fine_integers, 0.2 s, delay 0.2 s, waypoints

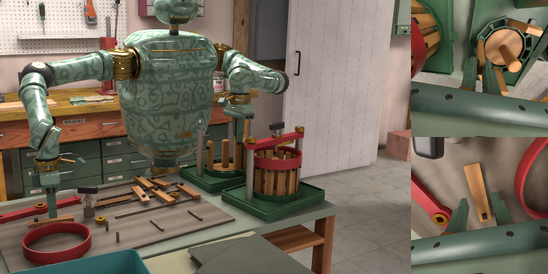R 366 -628 47, 0 1 -100, 96 -30 0, 39. L 452 -8 170, 1 -1 -100, -99 10 -1, 11. Base. Camera 1511 -1031 570, -74 62 -26, 64 77 1
36636,-62771,4697,-25248,-18628,-73,3892,45186,-805,16969,21007,-23325,174,1087,0,0,0

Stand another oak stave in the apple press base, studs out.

36636,-62771,2497,-25212,-18649,-206,3892,45186,-805,15169,20997,-23294,-29,0,-19,-36,4
